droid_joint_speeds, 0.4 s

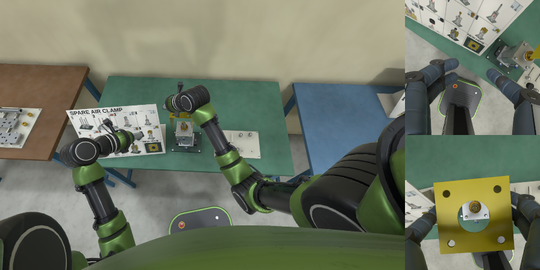R joints -24 9 110 19 -76 121, 569 -8 322, 42 -10 -90, -23 -97 0, 85, tips 0 -50 145, 12 52 146, -12 52 146. L joints 12 -14 136 45 -92 103, 442 203 341, 40 -2 -92, 29 -95 14, 39, tips 0 29 146, 12 -27 146, -12 -28 146. Torso joints 816. Base. Camera 95 -11 1001, 44 -8 -89, -19 -98 0

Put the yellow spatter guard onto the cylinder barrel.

[-0.03, -0.08, -0.13, -0.02, 0.21, -0.06, 0.44, 0.000, 0.000, 0.000, 0.000, 0.000, 0.000, 0.000, 0.000, 0.000, 0.00, 0.00, 0.00, 0.00, 0.00, 0.00, 0.68, 0.000, 0.000, 0.000, 0.000, 0.000, 0.000, 0.000, 0.000, 0.000, 0.000, 0.000, 0.000, 0.000]
